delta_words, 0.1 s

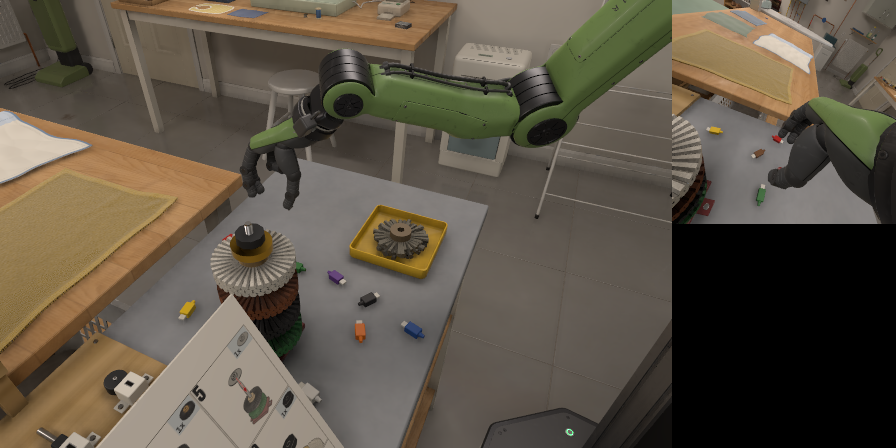R -107 421 593, -11 99 -13, -83 -2 56, 49, tips 15 15 124, 24 79 125, 6 78 125, -10 40 66. Camera 594, -1 63 78, 100 1 0

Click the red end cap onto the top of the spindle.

R left 9 down 41 away 41 tipaway 5 ccw 3 tipright 3 open 1t499500500i500500500m500500500r499499500
